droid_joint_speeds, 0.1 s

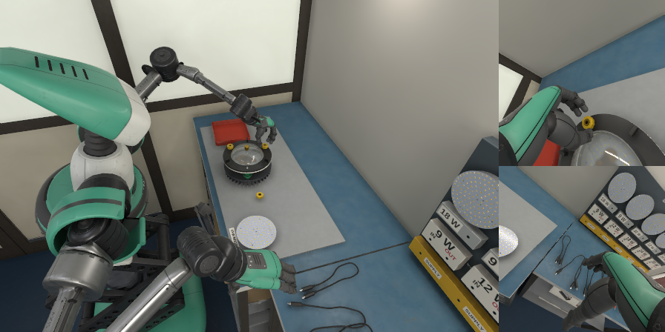R joints 113 110 -71 132 -87 79 -157, 387 -391 1018, 0 0 -100, 100 0 0, 96, tips 15 -12 123, 21 106 124, 4 106 125, -13 107 122, -28 104 102. L joints 135 44 -123 106 71 -71 87, 592 197 914, -1 2 -100, -92 -40 0, 31, tips 15 -24 124, 24 -70 126, 6 -70 125, -10 -41 63, -22 -40 57. Torso joints 168. Base. Camera 296 -664 1605, 19 72 -67, 96 -27 -1

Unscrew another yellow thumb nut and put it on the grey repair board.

[0.00, 0.01, 0.00, 0.00, 0.01, 0.00, -0.01, 0.00, 0.000, 0.000, 0.000, 0.000, 0.000, 0.000, 0.000, 0.000, 0.000, 0.000, 0.000, 0.000, 0.000, 0.000, 0.000, -0.18, 0.56, 0.20, -0.06, 0.58, 1.02, -2.46, 0.68, 0.000, 0.000, 0.000, 0.000, 0.000, 0.000, 0.000, 0.000, 0.000, 0.000, 0.000, 0.000, 0.000, 0.000, 0.000, 0.000, 0.000, 0.000, 0.00]
